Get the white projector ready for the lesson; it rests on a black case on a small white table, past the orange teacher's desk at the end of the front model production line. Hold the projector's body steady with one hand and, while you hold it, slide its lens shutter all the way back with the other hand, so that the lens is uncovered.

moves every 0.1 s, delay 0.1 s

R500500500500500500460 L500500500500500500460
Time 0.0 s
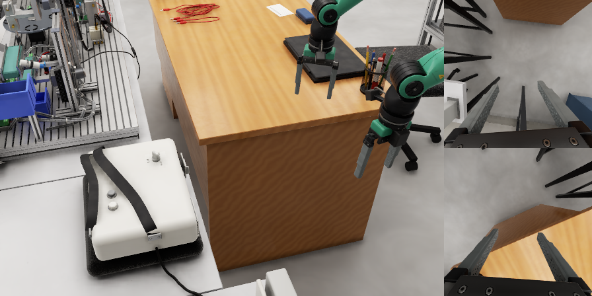C540 R565692533498600499403499526080e609588541 L588691453492600503588506546080e640591451

R496498498500496501460 L495497500500503501460
R491495495500491503460 L487493499499508503460
R481490490501481506470 L474486497498516506460
R472486484502472509500 L461479496496525510460
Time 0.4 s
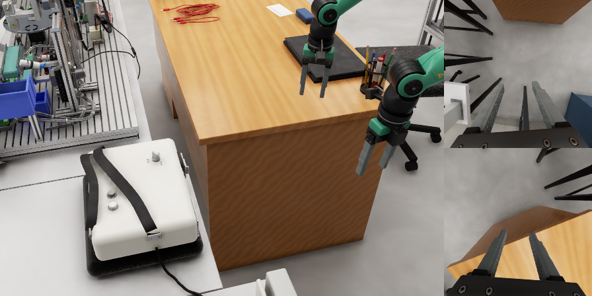C540 R563691532497600499402497521040e609588541 L586690452490599503590508542050e640591451

R464480477503462512500 L449471494493533513460
R456473471504455514500 L438462493491540516471
R453467466506449516500 L433455492488545517500
R452464462508447518500 L431450491485547517500
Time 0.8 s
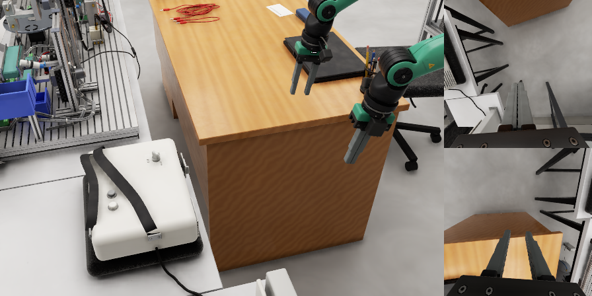C540 R552684525484599498404484479030e609588539 L570681451477597502597523506000e637589451

R455461459509446519500 L432447490482547517500
R458459457511447519500 L434444490479546518500
R461456455513448520500 L437441489477544518500
R464454453514449520500 L440438488475543517500
